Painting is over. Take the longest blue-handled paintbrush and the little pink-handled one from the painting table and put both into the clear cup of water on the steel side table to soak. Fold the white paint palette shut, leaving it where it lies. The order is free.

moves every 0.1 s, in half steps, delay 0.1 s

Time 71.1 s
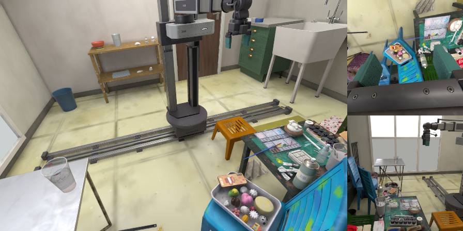C534 R583557492500600500596500527094e572508514

hold
R500502500
R500508500
R500516500e500516500
R500524500e500524500
R500532500e500532500
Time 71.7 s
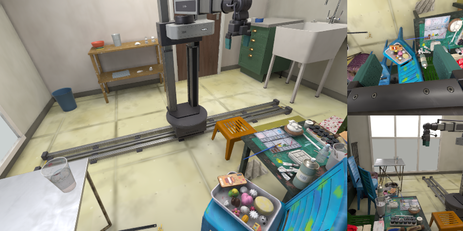C534 R583559492500600500596500527094e572510514

R500540500e500540500
R500548500e500544500
R500556500e500548500
R500562500e500548500
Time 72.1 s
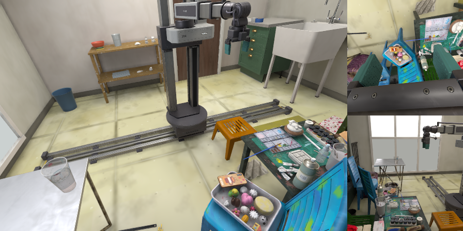C534 R583566492500600500596500527094e572518514

R500562500e500548500
R500562500e500546500
R500560500e500548500
R500560500e500548500
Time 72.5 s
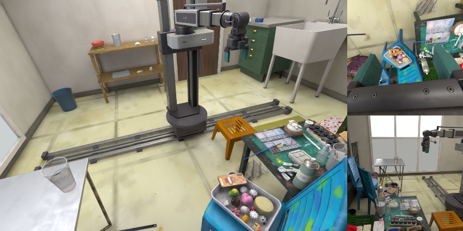C534 R583576492500600500596500527094e572528514

R500562500e500548500
R500562500e500546500
R500562500e500548500
R500562500e500548500
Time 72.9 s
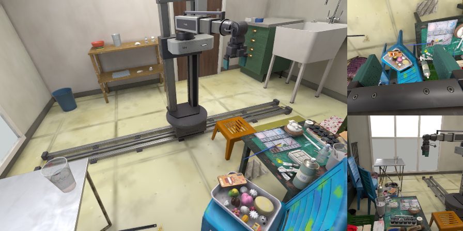C534 R583586492500600500596500527094e572538514

R500562500e500548500
R500562500e500548500
R500562500e500548500
R500560500e500548500
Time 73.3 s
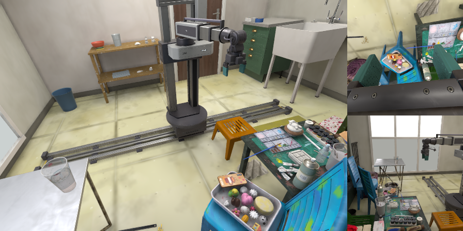C534 R583596492500600500596500527094e571548514

R500560500e500546500
R500560500e500548500
R500562500e500546500
R500562500e500548500
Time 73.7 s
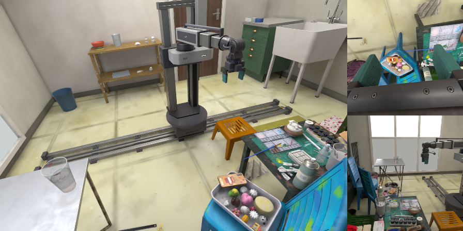C534 R583606492500600500596500527094e571558514

R500558500e500546500
R500560500e500548500
R500560500e500548500
R500562500e500548500
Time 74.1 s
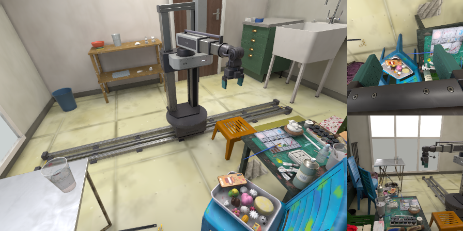C534 R583616492500600500596500527094e571568514

R500560500e500546500
R500560500e500546500
R500560500e500548500
R502558499e500548500
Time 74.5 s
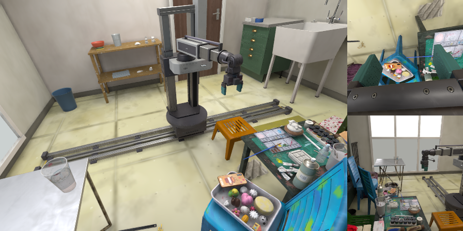C534 R583626492500600500596500527094e571578514

R500552500e500546500
R500544500e500544500
R500532500e500534500
R500520500e500520500
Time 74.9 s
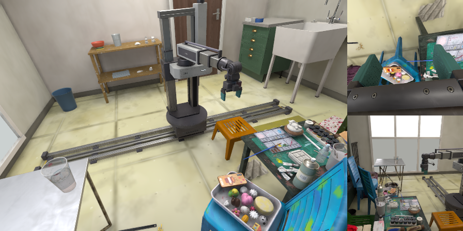C534 R583636492500600500596500527094e572587514

R500510500e500510500
hold
hold
hold
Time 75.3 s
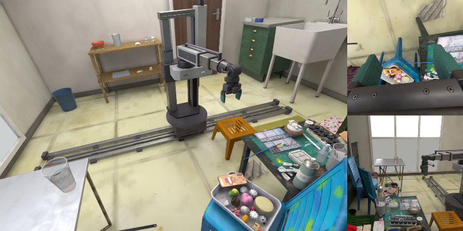C534 R583639492500600500596500527094e572590514

B500504500
B500515500
B500530500
B500545500
B500555500
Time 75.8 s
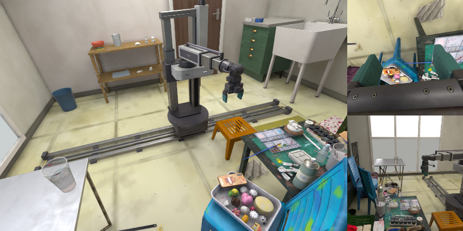C534 R588639493500600500596499527094e577590516

B500560500
B500558500
B500552500
B500541500
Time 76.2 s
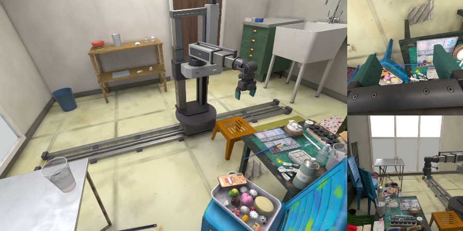C534 R611639500500600500596500527094e599590522

B500525500
hold
hold
hold
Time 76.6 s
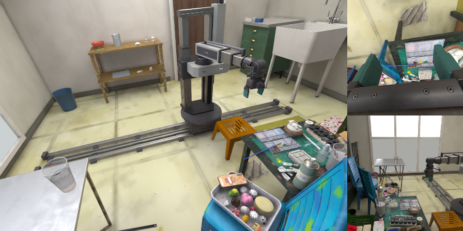C534 R622639503500600500596500527094e611590525

hold
hold
R507500494503506497462
R516500485506514492500
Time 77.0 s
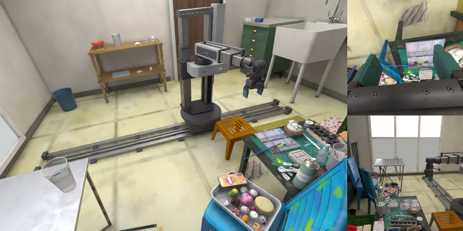C534 R621639503500600500596500527094e610590525

R532498468511528486500
R545496456515540481500
R556492442522552475500
R560486435527558471500
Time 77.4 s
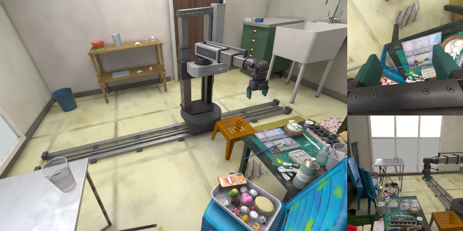C534 R628639497509599506599490509087e612590516

R564482425533560472500
R563476421538560472500
R560472418540560474500
R555466417543558475500
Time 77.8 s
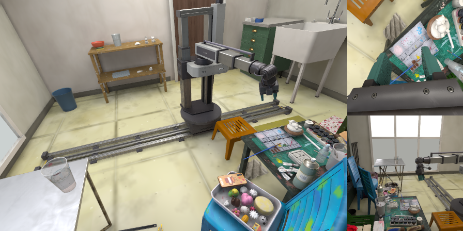C534 R640635483533593519590475465056e615590497

R552462414545554476500
R547456411548552478500
R541454411550548479500
R532456418546542480500
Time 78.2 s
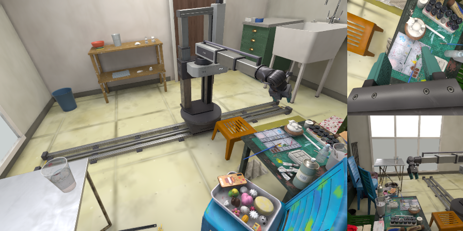C534 R651628466556578529565481427056e616590475

R522464433537532485500
R517472451528522488500
R509482474517512493500
R502492491
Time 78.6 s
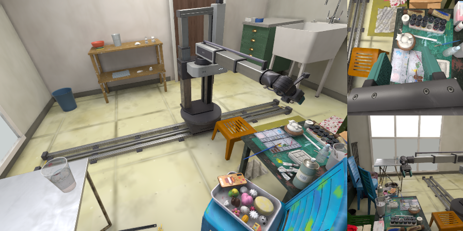C534 R657621452570562534545498411056e615590459

hold
hold
hold
B500509500
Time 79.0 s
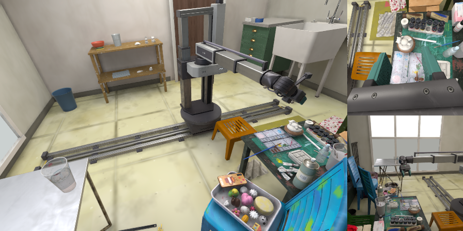C534 R657620451572560535543500410056e614590458

B500525500
B500539500
B500543500
B500534500
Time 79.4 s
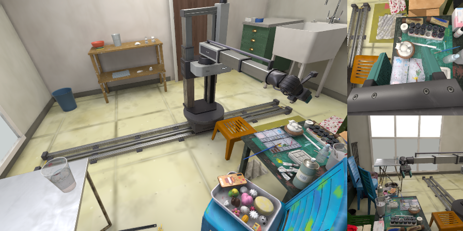C534 R667620454572560535543500410056e622590460

B500518500
hold
hold
hold
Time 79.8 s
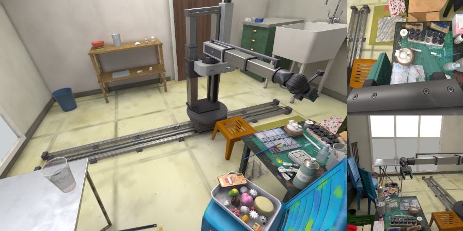C534 R674620456572560535543500410056e632590463

hold
hold
R501506498497494503500
R502510493496486507500
R505518488493476510500
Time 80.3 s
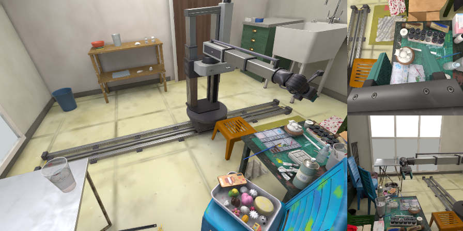C534 R674620456571561535544500410056e631590462

R504522486489468514500
R504522486490468515500
R504518486493474512500
R502510491498484507500
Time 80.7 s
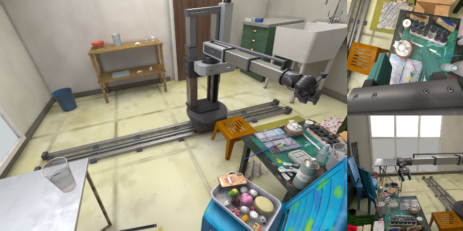C534 R674624453558569544561499421056e638590455

hold
hold
hold
hold
R500504500
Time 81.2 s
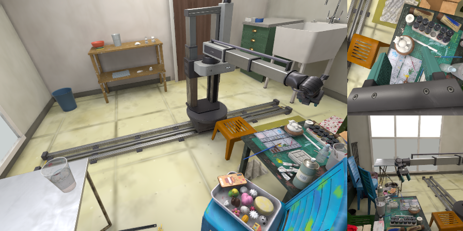C534 R675625452552571547567500425056e641591452

R500514500e501512502
R500524500e501524502
R500536500e501534502
R500544500e501542502
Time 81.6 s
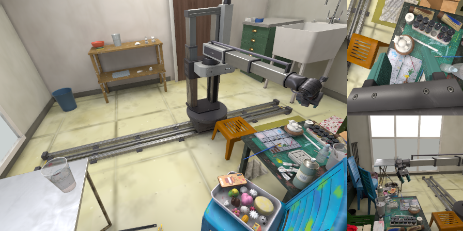C534 R675629452552571547567500425056e641593452

R500554500e503546503
R500560500e506546505
R500560500500500500500e504546505
R500558500e503548503
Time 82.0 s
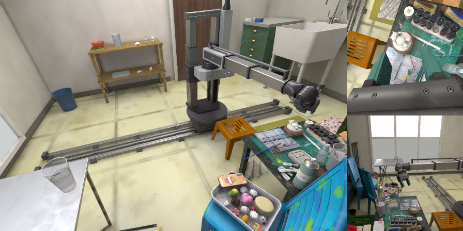C534 R675639452551573546567500425056e641602453

R500554500e501546502
R500556500e501546502
R500556500e501546502
R500556500e501548502
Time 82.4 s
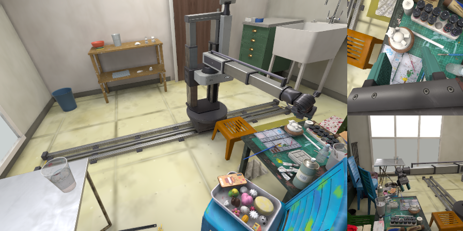C534 R675649452551573546567500425056e641612453

R500556500e500546500
R500554500e500546500
R500554500e500548500
R500556500e500548500
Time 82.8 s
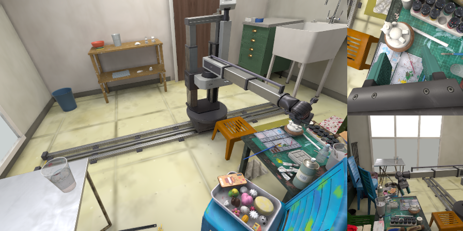C534 R675659452551573546567500425056e641622453

R500556500e500546500
R500556500e500546500
R500554500e500548500
R500556500e500546500
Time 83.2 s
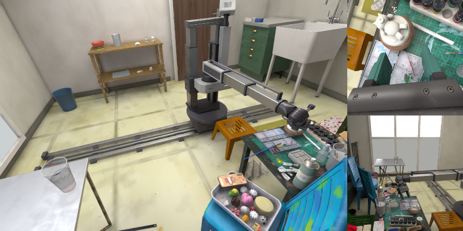C534 R675669452551573546567500425056e641632453

R500554500e500546500
R500556500e500546500
R500552500e500546500
R500546500e497548497
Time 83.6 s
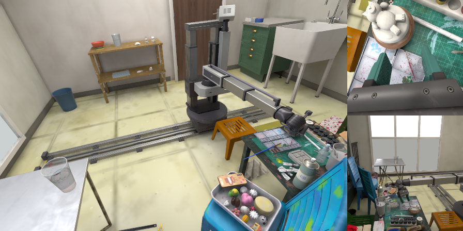C534 R675679452551573546567500425056e641642453

R499534498e497540497
R499522498e498524499
R500508500
hold
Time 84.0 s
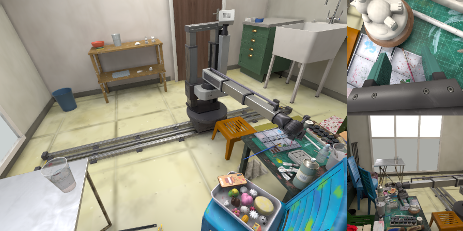C534 R675685452552572547567500425056e641650452

hold
hold
R500504500499498502460
R500508500495496504460
R498512501492492507460
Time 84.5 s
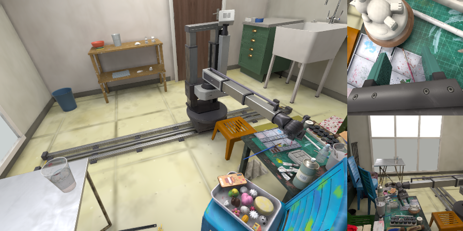C534 R675686452551572546567500426056e641650453

R498516501490488509500
R498518501489486512500
R498520501487486514465
R499520502486486515500
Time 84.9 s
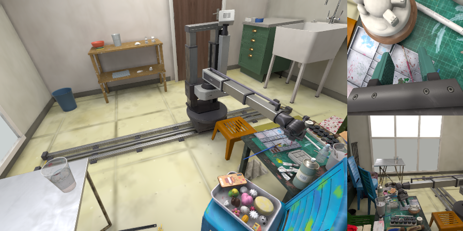C534 R674688452544578545572499431041e644650453

R501520502485484513500
R501518502485486513500
R500516500487490512500
R501514502486496510500
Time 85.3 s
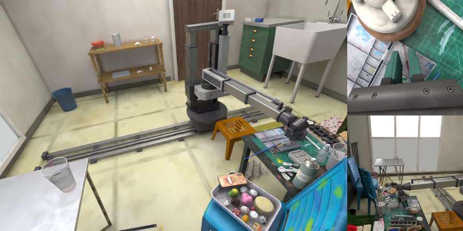C534 R674692452532586540579500439015e649650456

R501512502488498510500
R501510502490500509500
R500508500492500507500
R500504500
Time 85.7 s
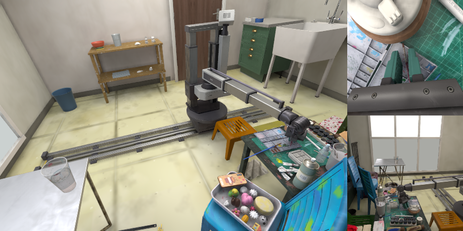C534 R674695453525591533580500440015e652650459

hold
hold
R500500500500500500485
hold
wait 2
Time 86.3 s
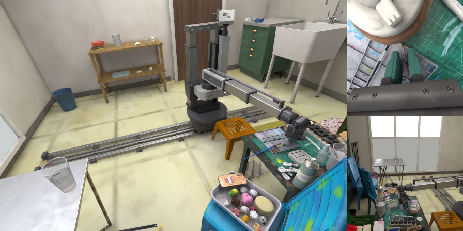C534 R674695453523592531580500440015e653650460

hold
hold
hold
hold
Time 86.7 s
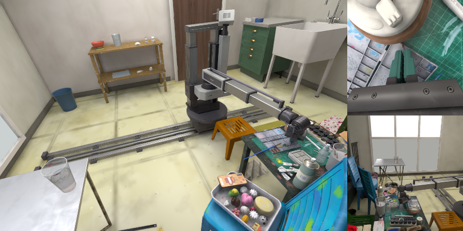C534 R674695453523592531580500440003e653650460

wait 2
R500498500
R500492500e500490500
R500480500e500480500
R500468500e500468500
R500458500e500460500
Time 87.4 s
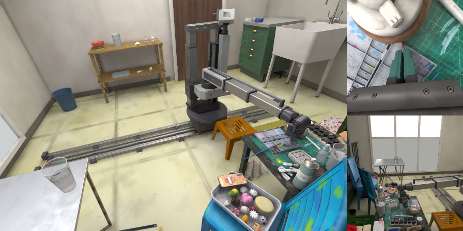C534 R674693453523592531580500440003e653649460

R500450500e499456498
R500440500e497452497
R500442500e497452497
R500440500e498452499
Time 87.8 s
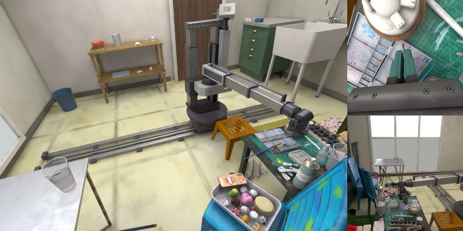C534 R674683453524592532580500440003e653640460

R500440500e499452498
R500442500e499454498
R500442500e500452500
R500444500e500454500
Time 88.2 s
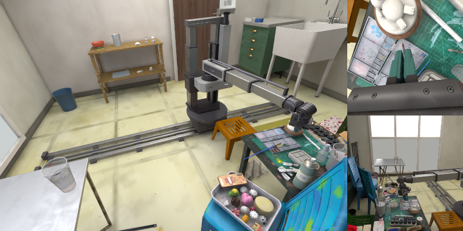C534 R674673453524591533580500440003e652629459

R500444500e500454500
R500440500e499454498
R500442500e499454498
R500444500e500452500
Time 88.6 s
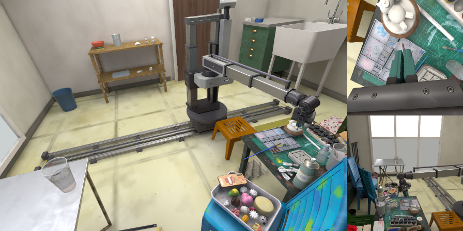C534 R674663453524591533580500440003e653620459

R500442500e500452500
R500444500e500454500
R500442500e500454500
R500444500e500454500
